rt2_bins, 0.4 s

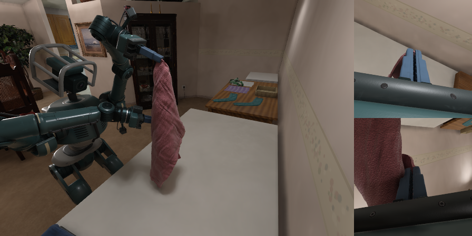R 521 66 1099, 67 66 -34, -70 71 -1, 3. L 567 38 1359, 86 27 -43, 31 -95 0, 3. Base. Camera 894 -419 1422, -44 77 -46, 87 49 -2

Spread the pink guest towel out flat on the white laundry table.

0 126 128 129 127 127 129 241 129 130 128 128 128 130 255 128 128 128
